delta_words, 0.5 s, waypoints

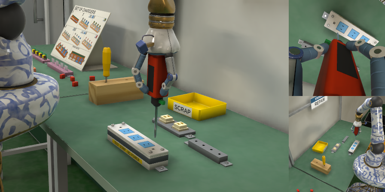R 40 279 1008, -1 100 1, -52 -2 86, 38, tips 0 -24 143, 26 13 145, -26 12 145. Base. Camera 467, 1 28 96, 100 -3 0

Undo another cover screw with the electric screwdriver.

R right 20 down 3 near 31 tipright 1 close 15t500523488i464482476m536482476 B500500500
